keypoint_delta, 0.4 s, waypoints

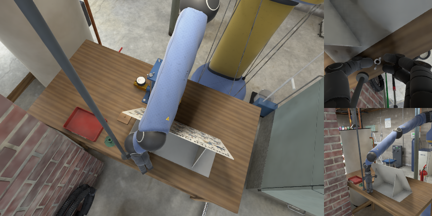R -52 898 155, 1 100 0, 53 0 -85, 23, tips 0 -24 158, 15 22 160, -15 22 159. Base. Camera 900, 5 91 42, 100 -6 0

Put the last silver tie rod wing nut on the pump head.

R500504501506500490494500510t500506500i500493500m500493500 B500500500
